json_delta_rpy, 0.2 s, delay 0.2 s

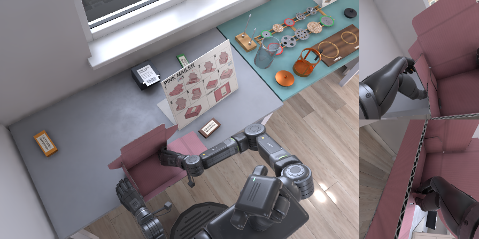R 462 23 23, 61 -32 -73, 44 90 -3, 0, tips 15 44 122, 25 56 125, 4 55 124, -12 54 120, -27 54 108. L 396 254 100, 64 -11 -76, -76 -19 -62, 69, tips 15 -6 125, 21 -90 125, 4 -89 125, -13 -90 122, -28 -90 109. Base. Camera 42 315 1428, 34 -29 -89, -56 -83 5

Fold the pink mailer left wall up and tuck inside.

{"left": {"position": {"x": -27.8, "y": -1.0, "z": -7.0}, "rotation": {"roll": 2.5, "pitch": -0.6, "yaw": 0.9}, "grip": 0.75}}
